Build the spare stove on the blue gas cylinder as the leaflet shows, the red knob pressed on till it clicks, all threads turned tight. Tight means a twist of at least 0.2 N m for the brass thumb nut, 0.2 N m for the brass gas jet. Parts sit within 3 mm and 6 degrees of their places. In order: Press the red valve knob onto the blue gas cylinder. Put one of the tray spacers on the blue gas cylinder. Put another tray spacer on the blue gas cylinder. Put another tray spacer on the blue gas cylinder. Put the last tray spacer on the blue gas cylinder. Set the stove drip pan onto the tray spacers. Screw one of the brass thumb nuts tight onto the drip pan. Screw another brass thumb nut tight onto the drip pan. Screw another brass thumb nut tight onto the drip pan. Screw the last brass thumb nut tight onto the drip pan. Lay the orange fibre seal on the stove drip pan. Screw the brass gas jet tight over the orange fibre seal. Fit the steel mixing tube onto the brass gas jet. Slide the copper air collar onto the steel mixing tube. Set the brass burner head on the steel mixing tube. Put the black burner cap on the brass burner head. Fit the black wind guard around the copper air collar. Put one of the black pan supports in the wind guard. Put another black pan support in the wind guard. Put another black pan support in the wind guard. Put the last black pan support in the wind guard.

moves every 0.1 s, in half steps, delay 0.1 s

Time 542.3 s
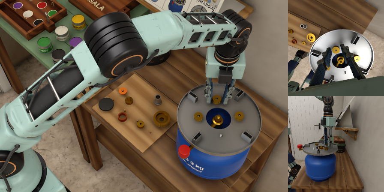C555 R549744415500600500600501503034e485634369

R500500500501382502500
R500500500501384502500
R500500500500384500500
R500500500500382500500
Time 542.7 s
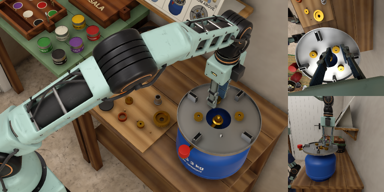C555 R549743414499600500561501580034e489637362

R500500500500388500466
R500502500500434500500
R500500500502476499500
hold
